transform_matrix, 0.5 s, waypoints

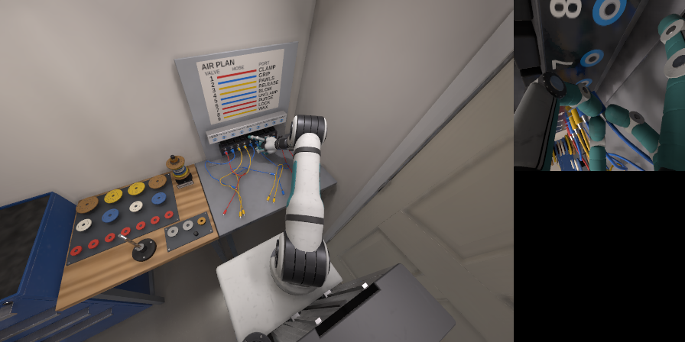R 748 -233 78, 74 46 -49, -67 52 -52, 9, tips 0 -10 129, 90 -29 145, 10 9 132, -10 10 132, -89 -29 145. Base. Camera 12 150 820, 57 -29 -77, -45 -89 0
matrix: -0.016 -0.673 0.739 0.748 -0.717 0.523 0.460 -0.233 -0.696 -0.523 -0.491 0.078; gripper: 0.009; thumb: 0.000 -0.010 0.129; index: 0.090 -0.029 0.145; middle: 0.010 0.009 0.132; ring: -0.010 0.010 0.132; little: -0.089 -0.029 0.145
base: 0.000 0.000 0.000

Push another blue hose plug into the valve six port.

matrix: -0.016 -0.672 0.740 0.756 -0.718 0.523 0.459 -0.237 -0.696 -0.524 -0.491 0.086; gripper: 0.000; thumb: 0.000 -0.011 0.129; middle: 0.006 0.008 0.129; ring: -0.006 0.009 0.130
